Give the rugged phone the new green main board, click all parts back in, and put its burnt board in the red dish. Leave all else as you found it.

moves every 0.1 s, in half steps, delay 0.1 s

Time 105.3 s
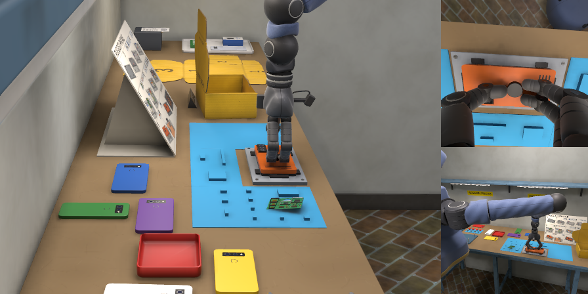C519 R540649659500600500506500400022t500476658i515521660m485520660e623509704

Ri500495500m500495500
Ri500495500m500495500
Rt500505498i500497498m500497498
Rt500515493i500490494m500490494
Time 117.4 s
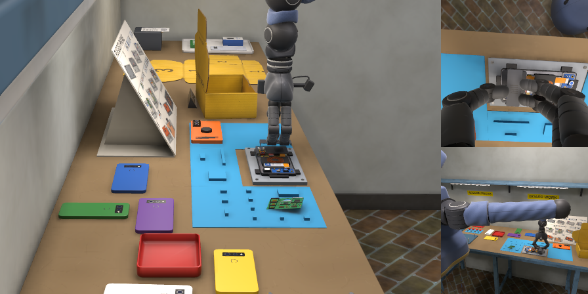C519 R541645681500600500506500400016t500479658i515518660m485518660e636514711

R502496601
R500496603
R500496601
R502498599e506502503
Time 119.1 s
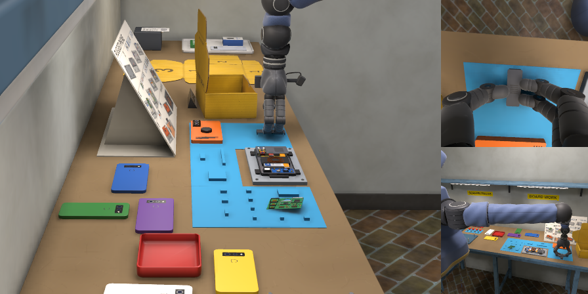C519 R542654724500600500507500400016t500479658i515518660m485518660e639519713

Rt500499500i500501500m500501500
Rt500498500i500502500m500502500
Rt500496500i500504500m500504500
Rt500494500i500505500m500505500
Rt500495500i500507501m500507501
Rt500498500i500506500m500506500
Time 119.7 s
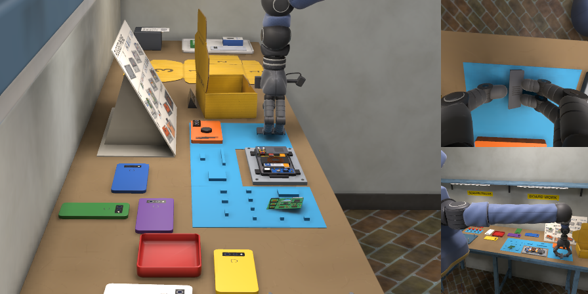C519 R542655724500600500507500400027t500474658i515523660m485523660e639519713

Ri500505500m500504500
Ri500501500m500501500
Ri500499500m500499500
Ri500498500
R502498498
R502496498m500499500
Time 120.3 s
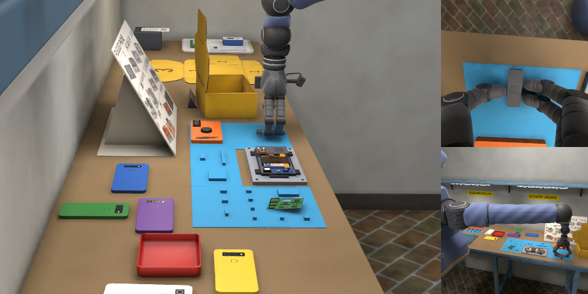C519 R542655724500600500507500400030t500473658i515525660m485525660e639519713

R502492498
R502486498
R502482498
R502480498
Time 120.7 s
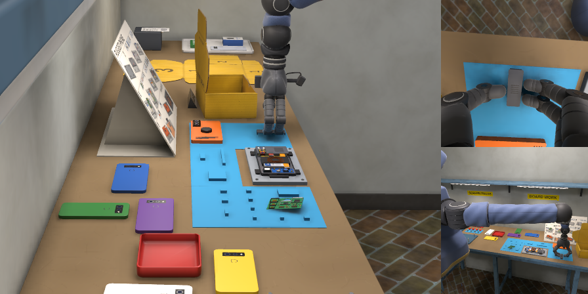C519 R542653724500600500507500400029t500473658i515525660m485525660e640519713

R502482498
R502488498
R502492498
hold
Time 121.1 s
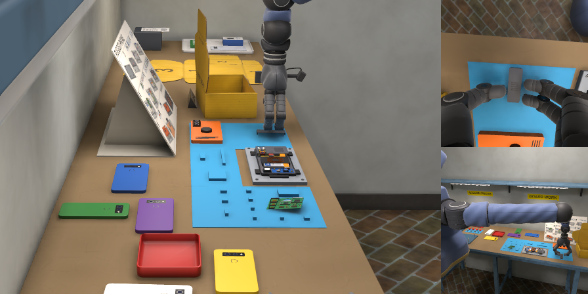C519 R542651724500600500507500400029t500473658i515525660m485525660e640518713

hold
hold
R501492496t500491500i500509500m500509500
R501486496500496500500t500490501i500510501m500510501
R503478492500474500500m500509501
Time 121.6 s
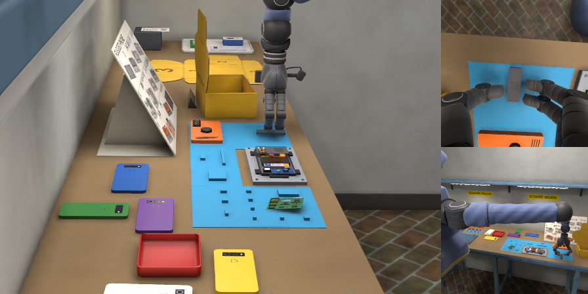C519 R541650724500600500508500400041t500467659i515531660m485531660e640517713

R502472486500448500500e494480499
R502474469500424500500e487472494
R502478455500406500500e485472492
R502486443500398500500e485480492
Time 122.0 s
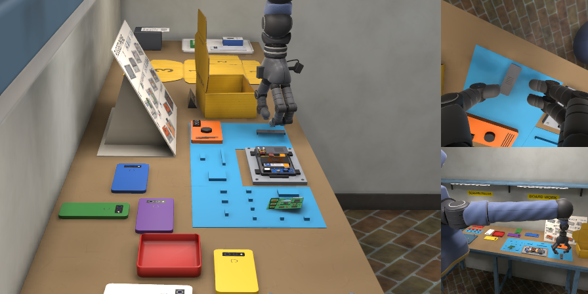C519 R542646719500600500556500417049t500463659i515535661m485535661e640511713

R499490437500396502500e485482492
R501494435500396502500e482476490
R503496437500396500500
R501496437500398500500
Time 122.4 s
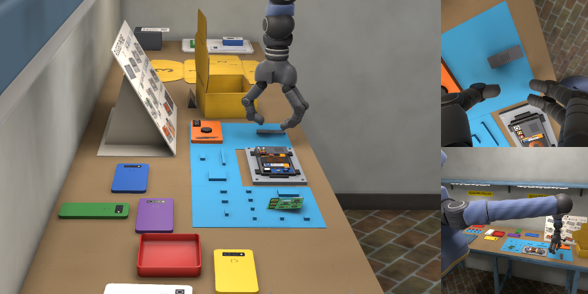C519 R542645706500600500598500480049t500463659i515535661m485535661e638505711

R501496437500398500500
R501496437500396500500e471480484
R503496435500394500500e467474480
R501496435498398500500e469472480
